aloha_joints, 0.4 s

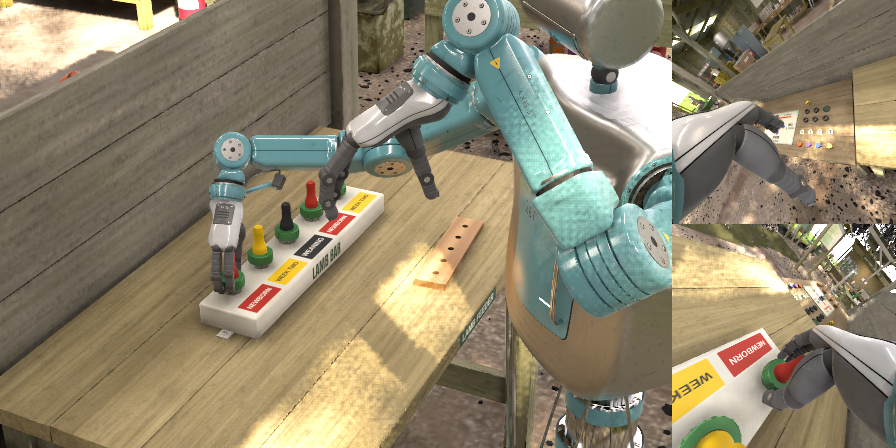R joints 49 37 -18 55 74 -83 -72, 553 -368 74, 0 0 -100, 44 90 0, 52, tips 15 13 125, 24 81 126, 6 80 126. L joints 115 45 -54 100 81 -114 49, 459 250 530, 0 0 -100, -100 0 0, 96, tips 15 12 123, 21 -106 124, 4 -106 125. Torso joints 332. Base. Camera 764 1272 1087, -21 -85 -48, -97 25 -2
[2.008, 0.791, -0.939, 1.746, 1.407, -1.996, 0.851, 1.00, 0.015, 0.012, 0.123, 0.021, -0.106, 0.124, 0.004, -0.106, 0.125, 0.851, 0.637, -0.313, 0.968, 1.289, -1.447, -1.259, 0.54, 0.015, 0.013, 0.125, 0.024, 0.081, 0.126, 0.006, 0.080, 0.126, 0.332, 0.000, 0.000, 0.000]

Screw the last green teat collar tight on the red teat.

[2.008, 0.791, -0.939, 1.745, 1.408, -1.996, 0.850, 1.00, 0.015, 0.012, 0.123, 0.021, -0.106, 0.124, 0.004, -0.106, 0.125, 1.013, 0.581, -0.386, 0.710, 1.299, -1.571, -1.571, 0.54, 0.015, 0.013, 0.125, 0.024, 0.081, 0.126, 0.006, 0.080, 0.126, 0.332, 0.000, 0.000, 0.000]
